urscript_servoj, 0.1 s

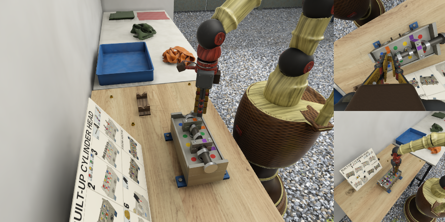R joints -17 -1 26 104 0 51 -141, 487 142 179, 0 0 -100, 38 93 0, 11. Torso joints 161. Base. Camera 722 709 659, -15 -76 -63, -98 18 1
servoj([-0.3002, -0.0260, 0.4473, 1.8196, -0.0021, 0.8967, -2.4548])
rq_move(233)
set_torso([0.161])
set_base([0.000, 0.000, 0.0000])

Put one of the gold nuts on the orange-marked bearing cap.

servoj([-0.2995, -0.0240, 0.4534, 1.8223, 0.0012, 0.8819, -2.4546])
rq_move(255)
set_base([0.000, 0.000, 0.0004])
